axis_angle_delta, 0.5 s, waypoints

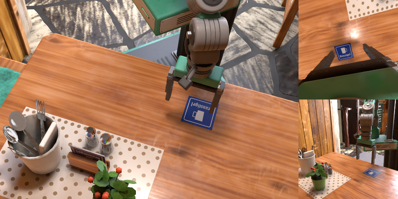R 221 457 105, 3 2 -100, 70 -71 1, 110. Camera 613 894 1018, -27 -46 -85, -89 45 4

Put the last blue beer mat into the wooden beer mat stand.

position: -3.1 1.6 -6.4; rotation: -0.69 0.72 0.00 16.8
